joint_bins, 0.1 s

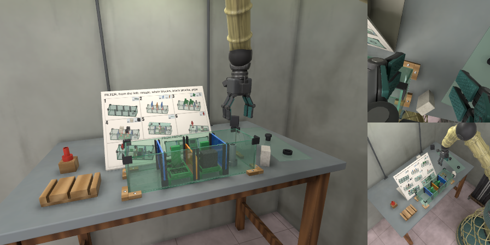R joints 143 12 -57 122 46 -36 -39, 402 -660 151, 0 0 -100, -82 -58 -1, 84. Torso joints 622. Base. Camera 337 138 341, 34 -90 -27, -94 -34 -3

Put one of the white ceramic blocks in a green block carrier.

124 134 127 117 125 124 131 191 128 128 128 128
